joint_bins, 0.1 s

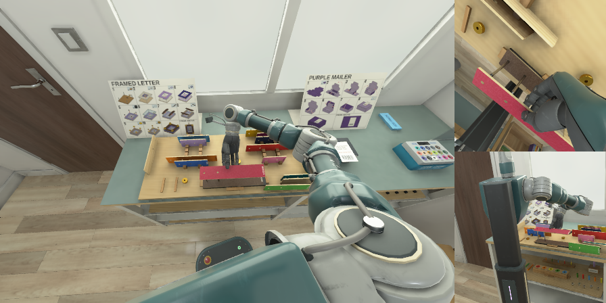R joints 53 37 -67 73 101 -105 47, 408 -118 903, -94 29 -14, 18 12 -98, 0, tips 15 40 124, 22 54 125, 4 53 124, -12 50 122, -28 51 110. Torso joints 756. Base. Head -18 56. Camera 122 -26 1465, 53 -17 -83, -31 -95 0

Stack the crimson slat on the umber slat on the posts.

127 127 128 125 127 129 126 0 128 128 128 128 128 128 128 128 128 128 128 128 128 128 128 128 128 128 128 128 128
